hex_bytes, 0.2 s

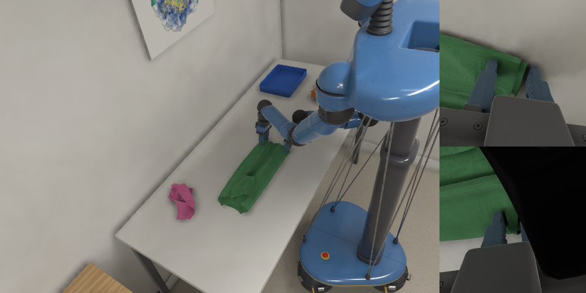R 157 1269 1289, -29 96 7, 54 10 84, 23. L 40 1271 1372, -10 99 -5, 54 10 84, 40. Base. Camera 2086, -11 68 73, 99 16 0

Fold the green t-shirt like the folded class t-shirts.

7FF7CA804800800800FFF8057C9806800800800FFF7FF802805
